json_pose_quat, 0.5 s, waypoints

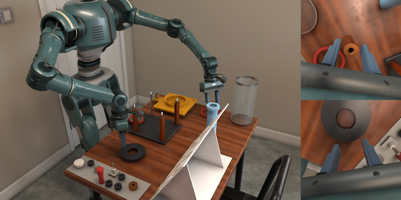R 384 -264 92, 0 0 -100, 71 -70 0, 44. L 628 172 120, 21 -16 -97, -61 -80 0, 41. Base. Camera 1029 -1023 818, -48 74 -47, 85 53 -4
{"right": {"position": [0.384, -0.264, 0.092], "rotation": [0.000, 0.923, 0.386, 0.001], "gripper": 0.044}, "left": {"position": [0.628, 0.172, 0.120], "rotation": [0.041, 0.939, -0.317, 0.125], "gripper": 0.041}, "base": [0.000, 0.000, 0.000]}

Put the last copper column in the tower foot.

{"right": {"rotation": [0.001, 0.922, 0.386, 0.001]}, "left": {"position": [0.628, 0.172, 0.111], "rotation": [0.037, 0.939, -0.317, 0.124], "gripper": 0.013}}
